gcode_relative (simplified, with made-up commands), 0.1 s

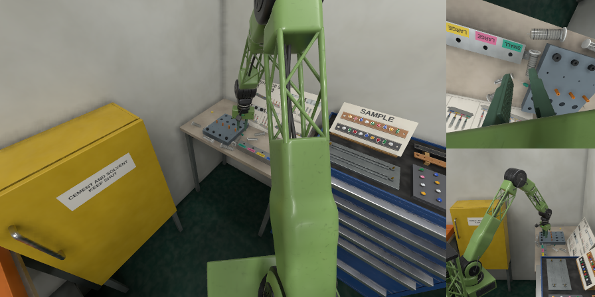R 799 14 123, -1 0 -100, 20 98 0, 27. Base. Head -5 44. Camera 22 187 741, 72 -6 -69, -9 -100 0

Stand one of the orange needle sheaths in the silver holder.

G91 G1 X22.5 Y3.4 Z-9.3 A-0.1 B0.0 C-0.5 S27.2
